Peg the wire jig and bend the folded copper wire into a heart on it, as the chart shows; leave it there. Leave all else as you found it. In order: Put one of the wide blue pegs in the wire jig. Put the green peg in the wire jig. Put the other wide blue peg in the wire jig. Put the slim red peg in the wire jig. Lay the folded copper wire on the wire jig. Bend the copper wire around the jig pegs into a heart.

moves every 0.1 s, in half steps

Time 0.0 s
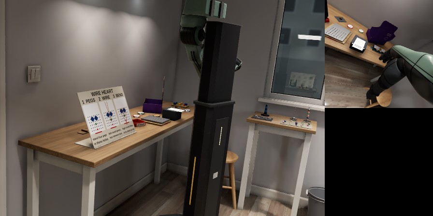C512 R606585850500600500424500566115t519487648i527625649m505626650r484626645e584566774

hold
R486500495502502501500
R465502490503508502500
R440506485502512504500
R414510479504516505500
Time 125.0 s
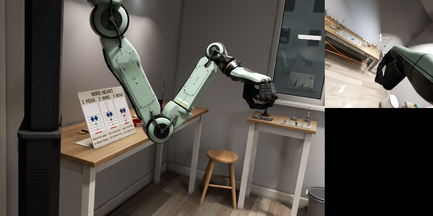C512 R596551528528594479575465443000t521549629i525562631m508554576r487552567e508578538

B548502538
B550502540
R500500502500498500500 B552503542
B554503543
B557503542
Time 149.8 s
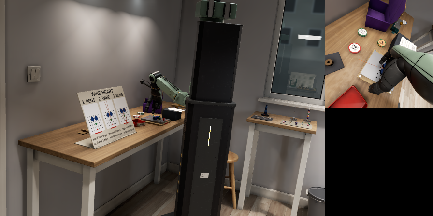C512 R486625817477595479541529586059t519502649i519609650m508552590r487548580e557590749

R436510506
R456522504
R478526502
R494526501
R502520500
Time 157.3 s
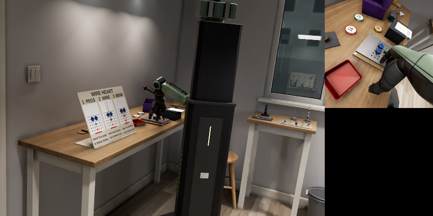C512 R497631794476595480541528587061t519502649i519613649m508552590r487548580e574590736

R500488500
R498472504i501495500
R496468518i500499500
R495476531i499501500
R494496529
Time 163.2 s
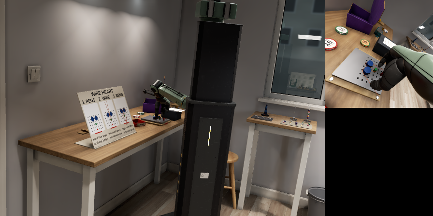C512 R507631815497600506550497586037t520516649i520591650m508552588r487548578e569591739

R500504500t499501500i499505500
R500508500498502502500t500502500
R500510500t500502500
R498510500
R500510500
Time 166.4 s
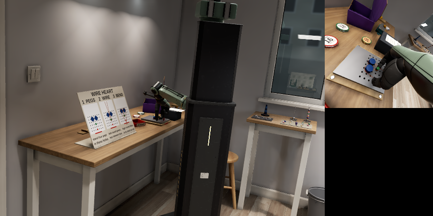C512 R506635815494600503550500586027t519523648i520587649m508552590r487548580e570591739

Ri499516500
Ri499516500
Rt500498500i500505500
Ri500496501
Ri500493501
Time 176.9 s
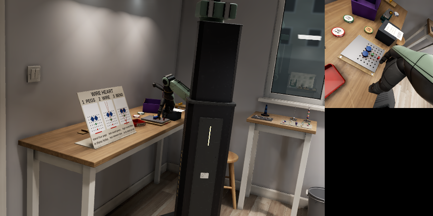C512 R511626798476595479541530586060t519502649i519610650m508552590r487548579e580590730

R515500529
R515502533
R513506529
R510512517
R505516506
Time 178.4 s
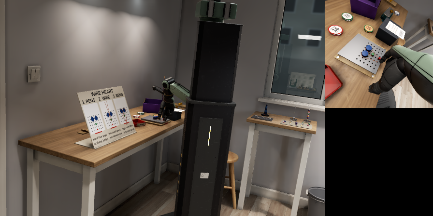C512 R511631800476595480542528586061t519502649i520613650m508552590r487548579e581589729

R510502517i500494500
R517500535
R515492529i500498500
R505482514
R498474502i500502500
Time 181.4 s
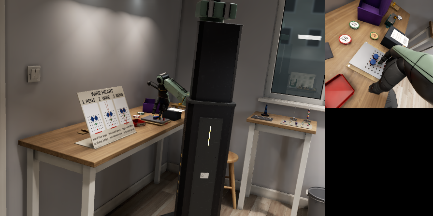C512 R501625806476595479541530586060t519503649i519611650m508552590r487548579e569591739

R488492495
hold
hold
hold
R502500504502500498500t500502500i500497500
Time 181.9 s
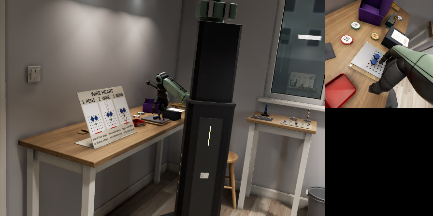C512 R500624806476595479542529586059t519503649i519610650m508552590r487548579e568591739

R503502506504498496500t500506500i500493500
R503504508506498495500t500509500i500490500
R503504508506500497500t500511500i500489500
R505502508506500497500t500510500i500489500
R505502508506500495500t500510500i500489500
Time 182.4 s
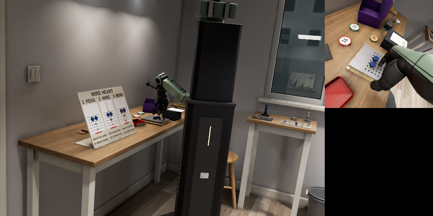C512 R501625808479596483542524588041t519514649i519596650m508552590r487548579e568591739

R503504508506500495500t500509500i500489500
R501504508506500495500t500509500i501489500
R503504508506500495500t500510500i501489500
R503502508506500497500t500510500i501488500
R503502506506500497500t500510500i501488500
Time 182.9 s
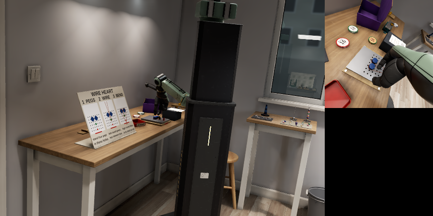C512 R502626811483598489542517589016t519530649i520578650m508552590r487548579e568591739

R505504508506500495500t500511500i500495500
R505504508506500495500t500511500i501495500
R503502508506500495500t500502499i500497499m500500499
R503502508506500495500t501505498i502490498m500500497r500501498
R503504508506500497500t500502500i500498500m500501500r500500501
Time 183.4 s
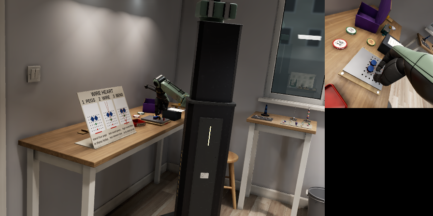C512 R503627813487599493543512590003t519539648i522570649m508552589r487548579e568591739

R503504508506500497500t500505499i500498499m500501500r500501500
R503504508506500495500t501508498i501496498m500500498r500500498
R503502508508500495500t500500501i500502501m500500501r500500501
R503502508508500495500t500501500i500501501m500499501r500500501
R503504508506500495500t500504499i500497499m500500499r500500499
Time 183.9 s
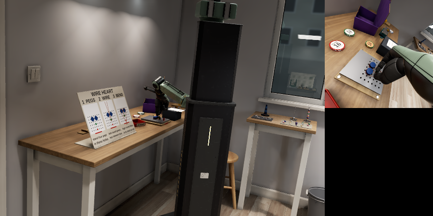C512 R504628816491600500543504590000t520544648i522568650m508552589r487548579e569591739

R503504508506500495500t500499500i500502500m500500501r500500501
R503504508506500497500i499503501r500500501
R505502508506500497500
R505502508506500495500
R503504508506500495500
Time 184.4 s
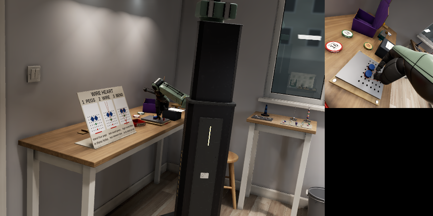C512 R505629818495600505543497590000t520543648i521570650m508552590r487549580e569591739

R501504508506500495500
R503504506
R502504504504500498500
R502504502
R500504500
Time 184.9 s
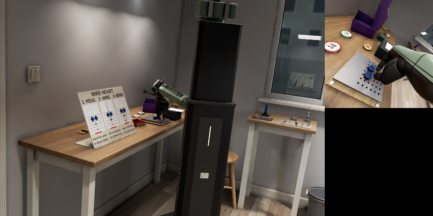C512 R506630819497600508543493590000t520543648i521570650m508552590r487549580e569591739

hold
hold
hold
R500504498500508500500
R500508498500516500500
R498514500500512500500
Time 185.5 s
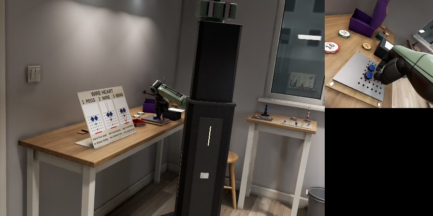C512 R505631819498600509547493588000t520543648i521570650m508552590r487549580e567591740

R498518500
R500516500
R502514500
R502510500t500499501
R500508500
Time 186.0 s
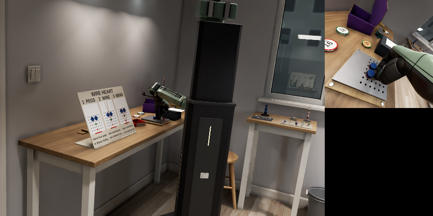C512 R505635819498600509550493586000t520543648i521570650m508552590r487549580e567591740

hold
hold
Rt500497501
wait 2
R500504500
R500498500t500495501i500501500
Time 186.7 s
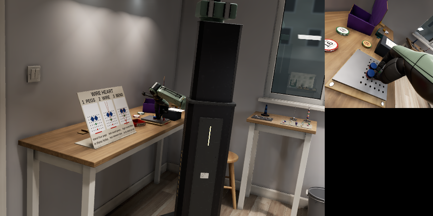C512 R505635819498600508550494586000t519544649i521570650m508552590r487549580e567591740

R500492502t500494501i500502500
R500484500i500501500
R500470500t500496499i499504500
R502458500t500495499i499507500
R510448499t500493499i499510500
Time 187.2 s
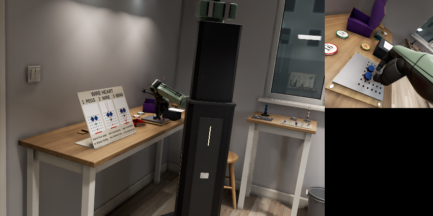C512 R505630819498600509550493586006t519537649i521573650m508553590r487549580e567591741

R518442496t500491500i498511500
R528438494t500489500i499511500
R533436491t500489500i499511500
R537434491t500488500i500511500
R535438491t501488500i500512500
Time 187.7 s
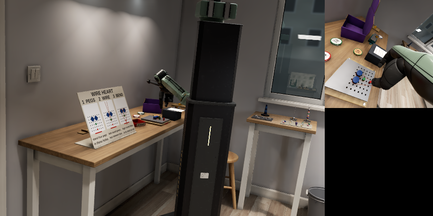C512 R513611817498600509550494587031t519522649i520591650m508553590r487549580e568591739

R528450494t500488500i500512500
R520466496t500488500i500512500
R510482497t500489500i500511500
Rt500489500i500511500
Rt500489500i500511500
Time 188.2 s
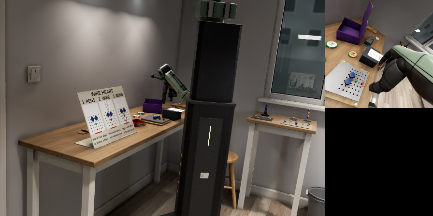C512 R518603816498600509550494587058t519504649i519609650m508553590r487549580e568591739

Rt500488500i500511500
Rt500489499i500510498
Rt500491499i500508498
hold
hold
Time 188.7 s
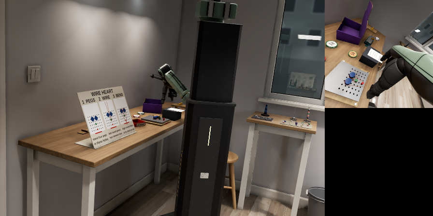C512 R518603816498600509550494586082t519488648i519625648m508553590r487549580e568591739

hold
hold
hold
hold
hold
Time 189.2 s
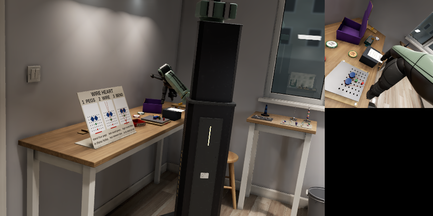C512 R518603816498600509550493586082t519487648i519625648m508553590r487549580e568591739

hold
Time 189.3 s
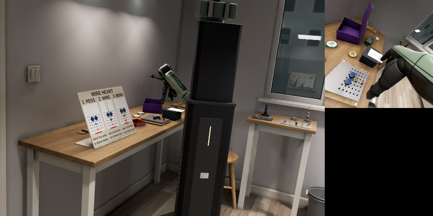C512 R518603816498600509550493586082t519487648i519625648m508553590r487549580e568591739

hold
hold
hold
hold
hold
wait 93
done
